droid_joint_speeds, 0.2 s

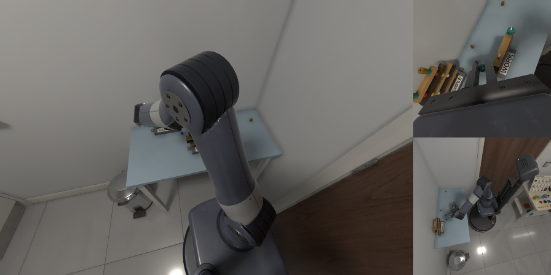R joints -34 33 91 -51 66 -65, 511 117 206, 42 -57 -71, -81 -58 0, 17. Torso joints 462. Base. Head -14 53. Camera 13 136 719, 59 -15 -79, -25 -97 0

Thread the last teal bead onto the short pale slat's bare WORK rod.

[0.20, -0.27, 0.21, 0.08, 0.13, 0.05, 1.00, 0.000, 0.000, 0.000, 0.00, 0.00, 0.00]
